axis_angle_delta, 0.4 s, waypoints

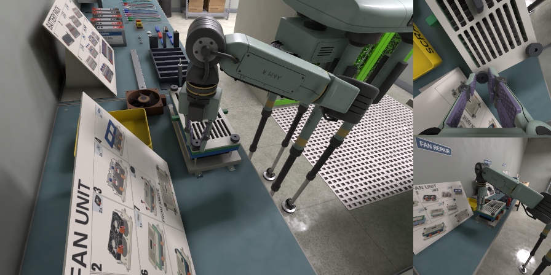R 633 256 118, 0 1 -100, -87 50 0, 23. Base. Camera 768 623 513, -29 -65 -70, -94 31 9

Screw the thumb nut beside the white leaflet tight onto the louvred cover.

position: 0.0 -0.2 -0.1; rotation: -0.01 0.00 -1.00 56.6; gripper: 1.9
base: 0.0 0.0 0.0
